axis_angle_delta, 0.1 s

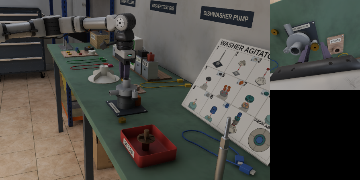R 855 -41 109, 1 1 -100, -23 97 1, 37. Camera 719 -1073 448, 16 92 -35, 99 -16 4

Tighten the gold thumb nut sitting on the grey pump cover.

position: 0.0 0.0 0.0; rotation: -0.02 0.00 1.00 28.5
